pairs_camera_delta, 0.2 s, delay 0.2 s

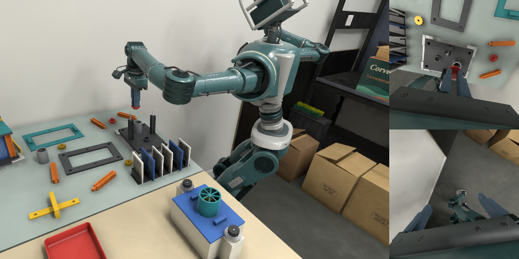R 409 -391 1578, -11 86 49, 97 20 -14, 110. L -237 -107 1040, -11 86 49, -60 -45 66, 12. Base. Camera 613, 11 -86 -49

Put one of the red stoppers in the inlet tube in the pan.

R: position x=+0 y=+0 z=+0 | L: position x=-5 y=+41 z=+47 grip=-12 | base forward=+0 left=+0 turn_left=+0.0
